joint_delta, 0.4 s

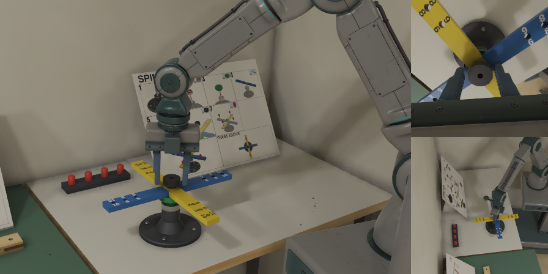R joints -44 28 9 104 -6 49 77, 372 389 129, 1 0 -100, -34 -94 0, 48. Torso joints 484. Camera -607 749 641, 85 -38 -37, -39 -92 5

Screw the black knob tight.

R592512618501426509043500
